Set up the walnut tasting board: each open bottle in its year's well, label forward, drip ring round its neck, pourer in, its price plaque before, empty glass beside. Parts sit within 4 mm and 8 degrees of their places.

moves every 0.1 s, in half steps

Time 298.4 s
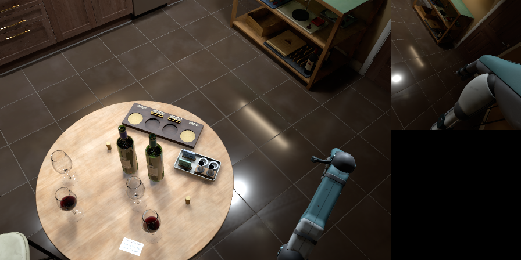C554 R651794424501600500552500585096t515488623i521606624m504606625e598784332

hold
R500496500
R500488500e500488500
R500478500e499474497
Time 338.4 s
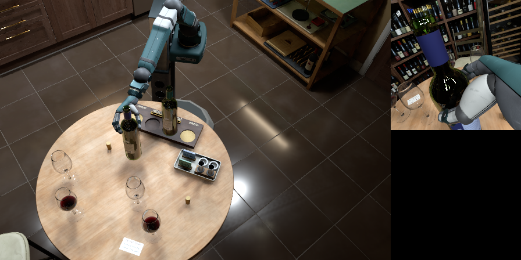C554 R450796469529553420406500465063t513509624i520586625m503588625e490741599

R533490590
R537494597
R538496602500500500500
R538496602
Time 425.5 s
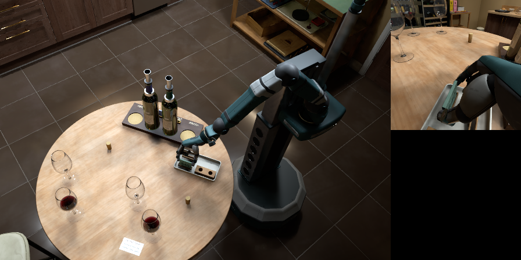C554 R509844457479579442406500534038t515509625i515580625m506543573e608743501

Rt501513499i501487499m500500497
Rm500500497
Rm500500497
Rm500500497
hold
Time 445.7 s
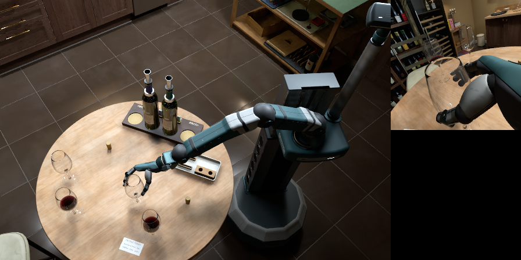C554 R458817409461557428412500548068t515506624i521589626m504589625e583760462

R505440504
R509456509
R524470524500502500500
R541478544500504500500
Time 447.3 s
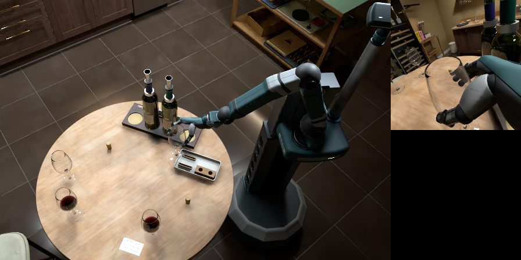C554 R501807466443557440428500569068t515506624i521589626m504589625e621726483

R541504605501520498500
R539506606501520498500
R533510599500520500500
R529516589500518500500
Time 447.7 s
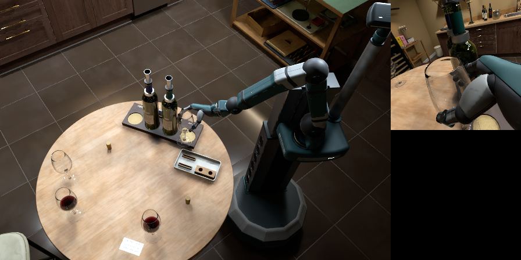C554 R509809487435557449438500579068t515506624i521589626m504589625e628723487

R522522566501514498500
R514524542501508498500
R505518522
R502508510500502500500
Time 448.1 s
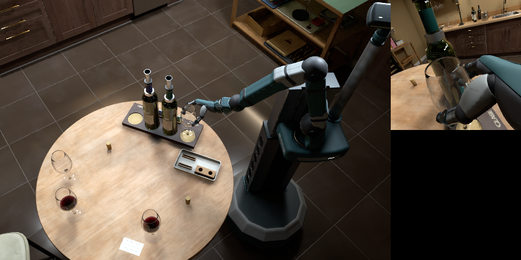C554 R512813497432557454444500583068t515506624i521589626m504589625e627724489

hold
hold
R502504505
R502512505500502500500
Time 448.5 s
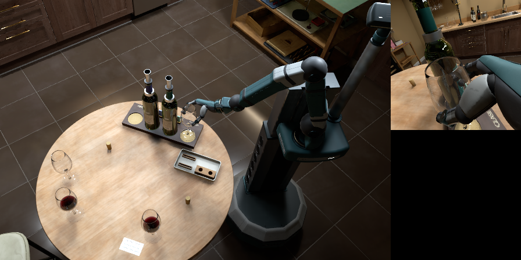C554 R512814498432557454444500583068t515506624i521589626m504589625e627724489

R503514504
R502512501
R500512500
R500514500
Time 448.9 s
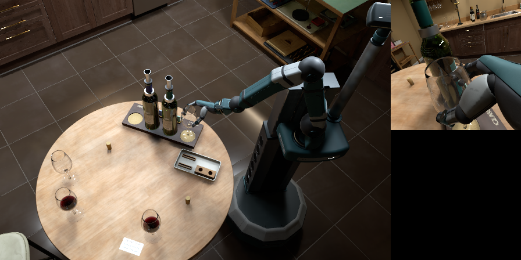C554 R512817498432557455445500583068t515506624i521589626m504589625e625725490

hold
R500502500
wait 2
Rt501513500i499492500m500495500
Rt499500500i500499500m500499500
Rt500498500i500502500m500502500
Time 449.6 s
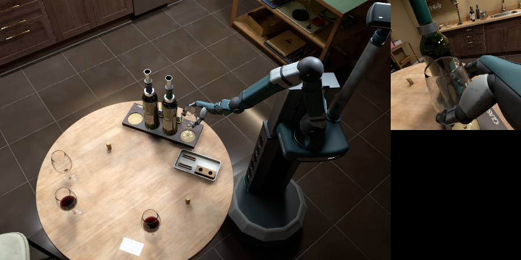C554 R512818498432557455445500583069t515505624i521589626m504589625e624725490

Rt500496500i500504500m500504500
Rt500491500i500507500m500509500
Rt500491500i500510500
Rt500495500i500505500m500504500
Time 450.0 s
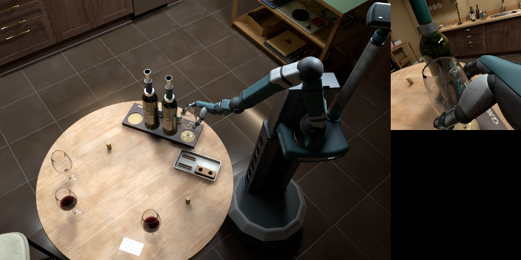C554 R512818498432557455445500583082t515499625i521595626m504595626e624725490

Ri499500500
hold
Rt500501500
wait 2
R510486507t500496500i500504500m500504500
R522468515500504500500
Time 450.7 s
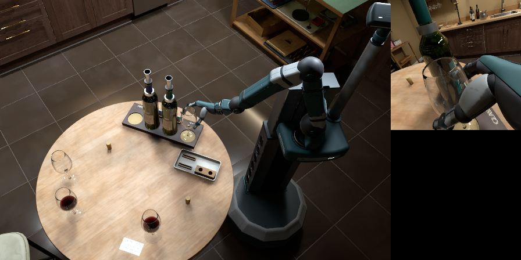C554 R513817499432557455445500584088t515495625i521598626m504598626e625724490

R536446521500506500500
R541428526500506500500
R531412519504504497500
R517404506505498494500
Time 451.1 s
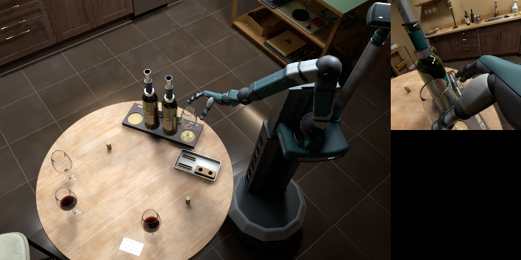C554 R520802503430558458448500586094t515492624i521601626m504601625e641721487

R499398493507494490500
R486394482510490489500
R481392475510486487500
R479392470510486487500
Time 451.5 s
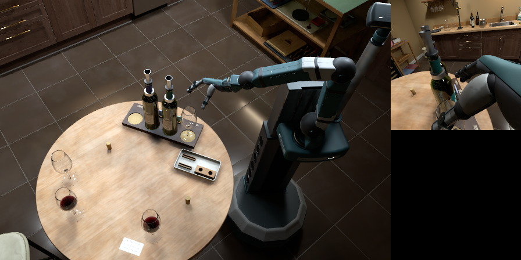C554 R519780500438566457443499582094t515492624i521601626m504601625e652720485

R477394469510484487500
R475394468510484487500
R476396467510484487500
R477396465510484489500
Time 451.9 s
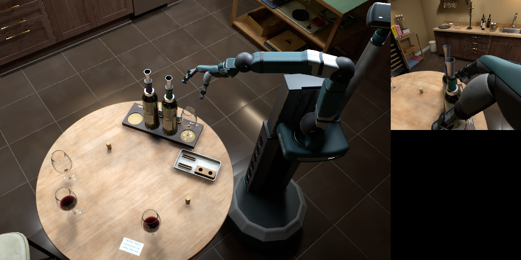C554 R514758494450575457434499575094t515492624i521601626m504601625e650720485

R477400465510484489500
R478408467510486489500
R482428476506488492500
R489450482504492495500
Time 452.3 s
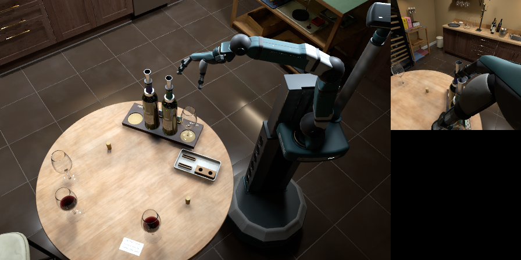C554 R510739488460581457426500567094t515492624i521601626m504601625e640721486

R494474489
hold
R499500497500500500500
hold
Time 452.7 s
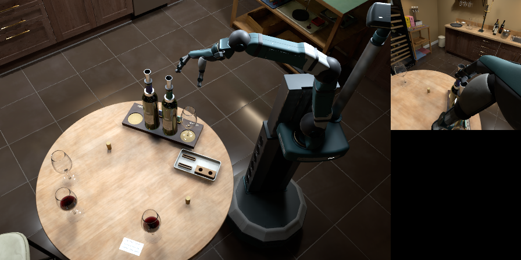C554 R510736487462582457425500566094t515492624i521601626m504601625e638721486

hold
R502500501 B500500501
B497500504
B490500510
R498500504 B482500516
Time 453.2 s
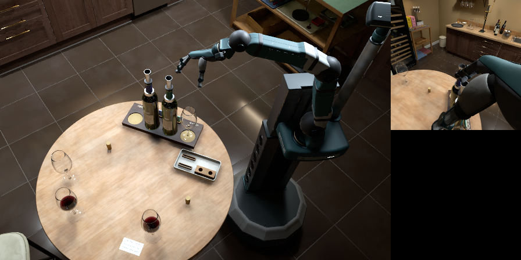C554 R510736486463582457424500565094t515492624i521601626m504601625e638721488

B475499523
R499500502 B469499530
B463499536
R500500500 B456498541
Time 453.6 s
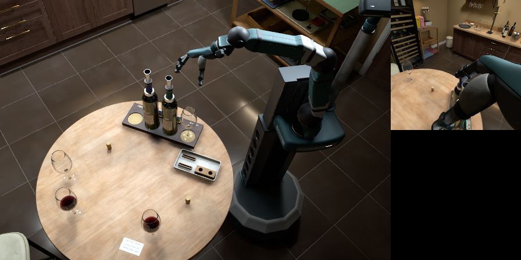C554 R510736487467582453418500557094t515492624i521601626m504601625e637721499

B450498547
B445497551
B441497555
R499500497 B437497558
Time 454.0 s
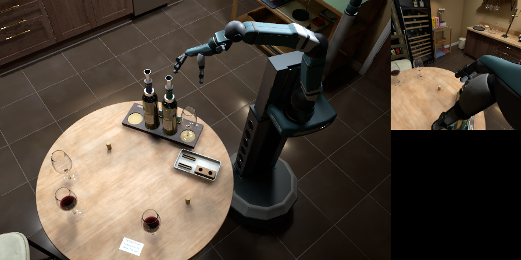C554 R509736489475582449410500544094t515492624i521601626m504601625e634721520

B433496561
B431496565
B429495566
B427495567
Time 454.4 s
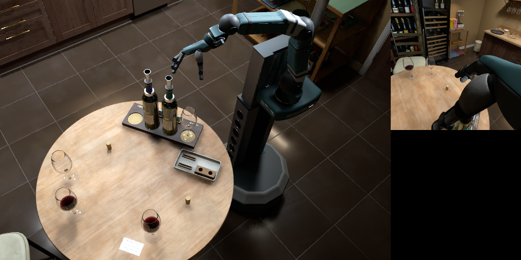C554 R509736491484582445404500528094t515492624i521601626m504601625e624721545

B426495567
R500500500 B427495567
B428495567
B429495564
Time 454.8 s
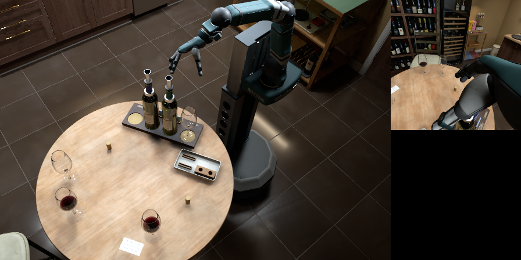C554 R507735493497582443400500505094t515492624i521601626m504601625e609721570

B431496562
B435496559
B439496557
B442497553
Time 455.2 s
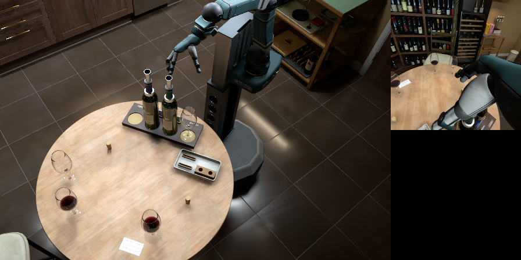C554 R505736494507582443401500487094t515492624i521601626m504601625e592721589

B447497548
R498500499 B452497544
B459498538
B465498530
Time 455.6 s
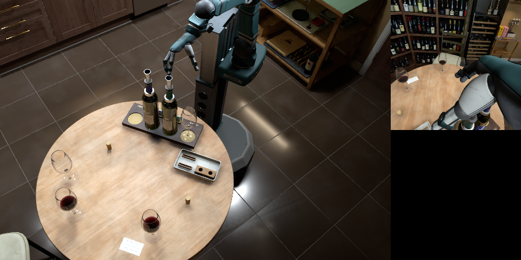C554 R503736496515582444403500474094t515492624i521601626m504601625e577721601

B472499525
R500500500 B478499519
B485499512
B492499507
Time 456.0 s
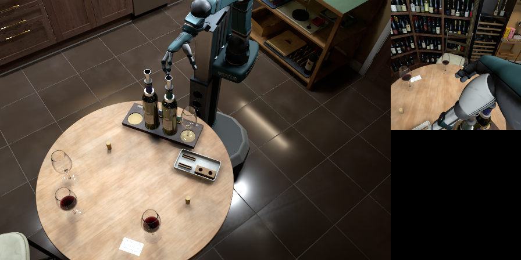C554 R502736496517582445405500470094t515492624i521601626m504601625e569721606

hold
hold
hold
hold
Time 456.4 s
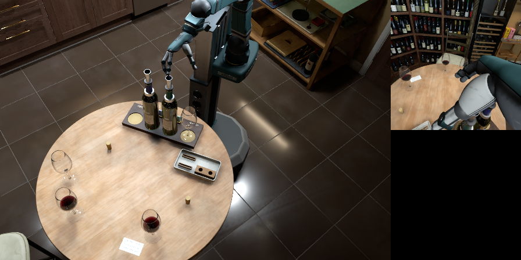C554 R502736496517582445405500470094t515492624i521601626m504601625e568721606

hold
hold
hold
hold
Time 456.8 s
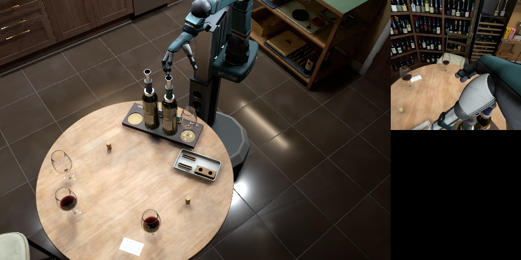C554 R502736496517582445405500469094t515492624i521601626m504601625e568721606

B500500500
B499500500
B495500502
B489500504
B483500505
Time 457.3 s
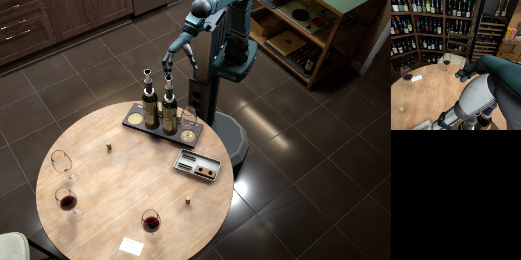C554 R503736496518582446405500468094t515492624i521601626m504601625e567721607

B477500506
B472500507
B467500509
B463500512
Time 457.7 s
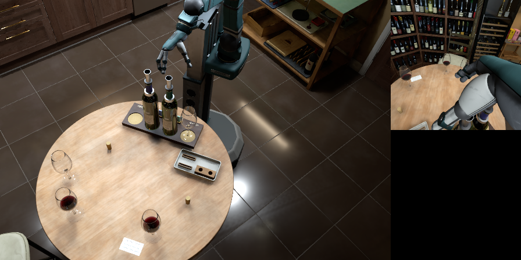C554 R496736499520582446406500465094t515492624i521601626m504601625e557721612

B458500514
B453500516
B448500519
B445500522
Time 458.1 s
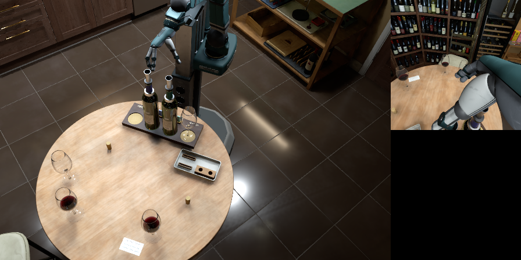C554 R487736502522582447408500461094t515492624i521601626m504601625e539721619

R500500500 B441499525
B438499527
B434499528
B432499529
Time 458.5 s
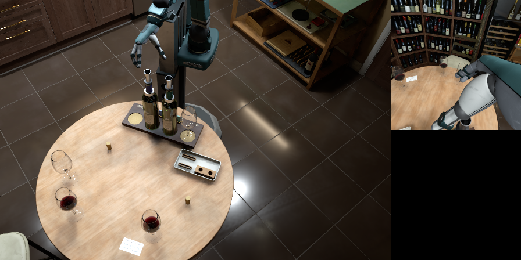C554 R470736507527582449412500453094t515492624i521601626m504601625e515721627

B430499531
B428498532
B426498534
B426498533
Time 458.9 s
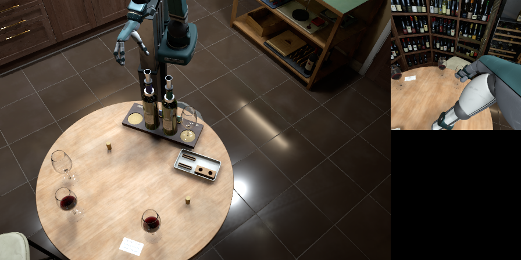C554 R455736511531582452416500446094t515492624i521601626m504601625e486721635

B425498533
B425498533
B424498533
B425498533
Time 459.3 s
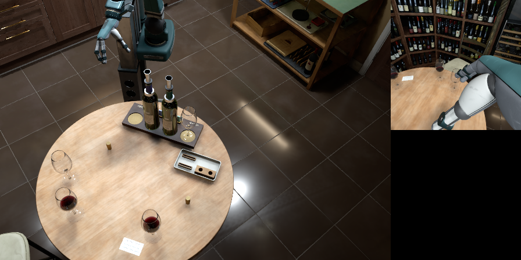C554 R434736513536582455423500437094t515492624i521601626m504601625e456721639

B426498532
R503500499 B428498531
B430498531
B433498530
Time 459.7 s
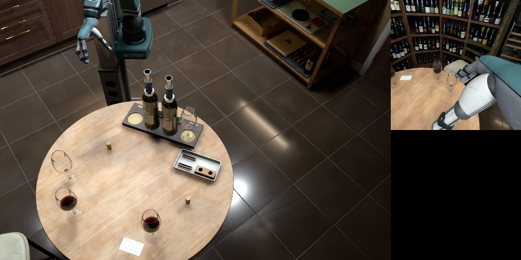C554 R419736513540582459428500431094t515492624i521601626m504601625e426721641

B435498528
B438498526
B441498525
B445499523
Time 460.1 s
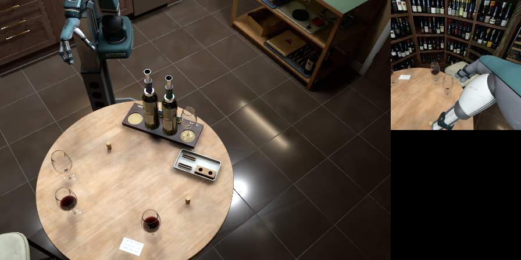C554 R402736512544582463435500424094t515492624i521601626m504601625e400721640

B449499521
B453499520
B458499518
R500500500 B463499515
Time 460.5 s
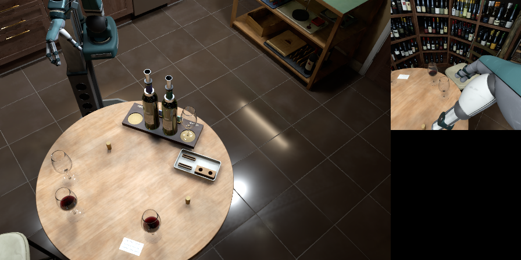C554 R391736511546582465439500421094t515492624i521601626m504601625e381721638

B468499514
B472499511
B478500508
B484500506
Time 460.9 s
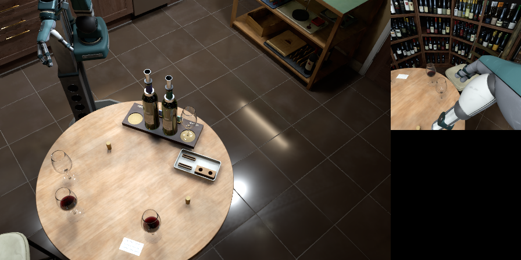C554 R382736509547582467442500418094t515492624i521601626m504601625e369721636

B489500506
hold
hold
hold
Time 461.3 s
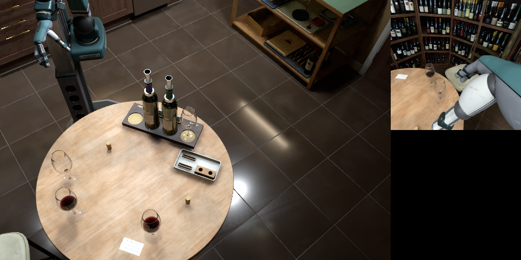C554 R381736509547582467443500418094t515492624i521601626m504601625e366721636

hold
R498500499
hold
hold
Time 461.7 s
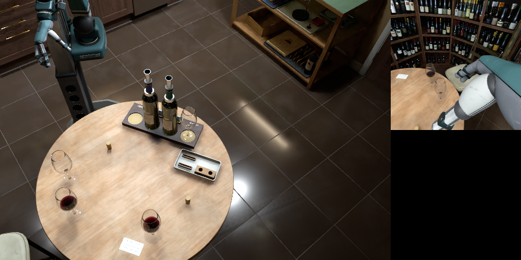C554 R381736509547582467443500418094t515492624i521601626m504601625e366721636

R496516489498502499500t500496499i500504499m500504500
R491534476497504496500
R486554458496508494500t500497499
R483572448493510492500
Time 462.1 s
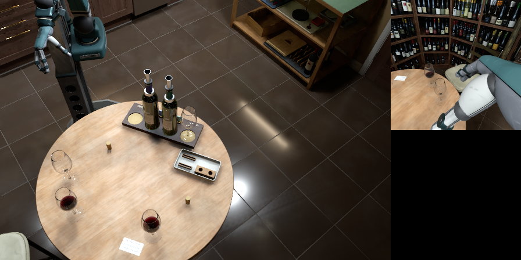C554 R380742504548580464441500419096t515489623i521603625m504605626e366721634

R480582440491510491500
R479586437491510491500
R479588437491510491500
R477588436491510491500
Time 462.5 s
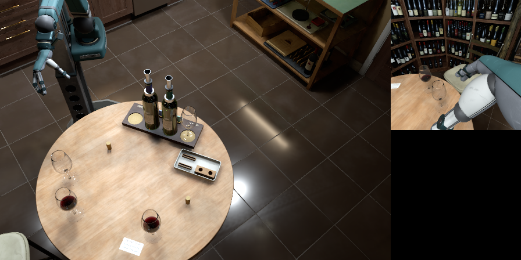C554 R376760490550575456435499424096t515489623i521603625m504605626e366724625

R477588436492512489500
R477588436492510489500
R477588436491510491500
R476588438491510491500
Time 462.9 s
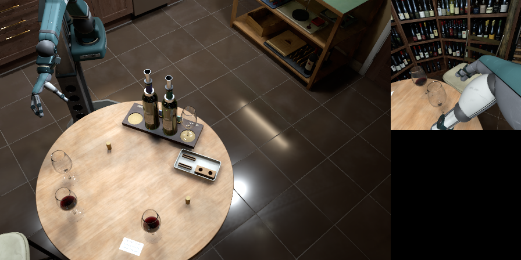C554 R372779476551569448429499429096t515489623i521603625m504605626e365729612

R476588438491510491500
R477586436489510490500
R478584439491508491500
R478578443491508491500
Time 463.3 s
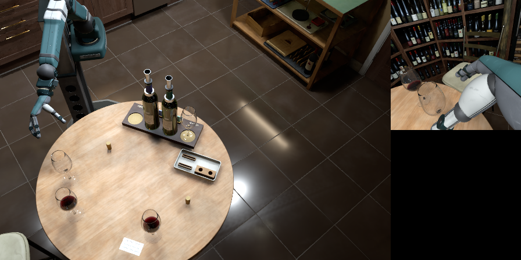C554 R367797463552562441425500434096t515489623i521603625m504605626e364738598

R483560457492506494500
R488540470495504496500
R492518485496502498500
hold
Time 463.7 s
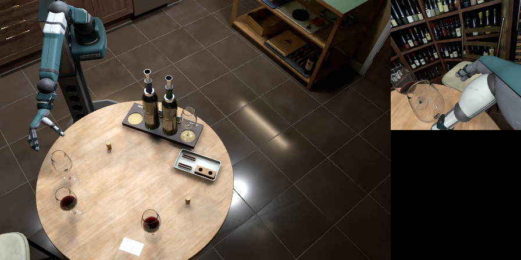C554 R365806455552558437423500436096t515489623i521603625m504605626e363745590

hold
hold
hold
hold
R508512488
